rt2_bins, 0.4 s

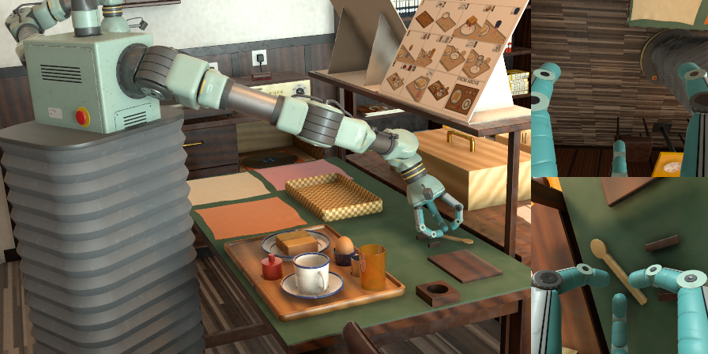R 479 -701 16, 6 -51 -86, -9 85 -51, 25, tips 0 -21 133, 18 11 132, -18 10 132. L 392 343 389, 0 0 -100, 0 -100 0, 142, tips 0 82 147, 71 -41 147, -71 -41 147. Base. Camera -1070 -1406 702, 74 60 -30, 62 -78 -6

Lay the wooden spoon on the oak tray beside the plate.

0 129 127 123 128 128 128 209 128 128 128 128 128 128 128 128 128 128 128 128 128 128 128 0 128 128 128 128 128 128 128 128 128 128 128 128
